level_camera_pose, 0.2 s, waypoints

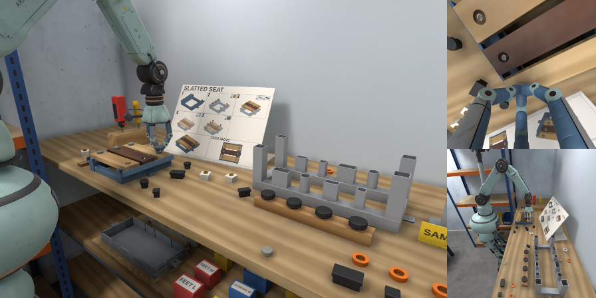R -229 278 901, -1 100 0, 11 0 99, 0, tips 0 -8 144, 7 3 144, -6 3 144. Base. Camera 354, 0 30 95, 100 2 0
R443570475499600500511500599000t500500500i500500500m500500500 B500500500

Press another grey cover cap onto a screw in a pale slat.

R443572475t500502499i497498498m504498498
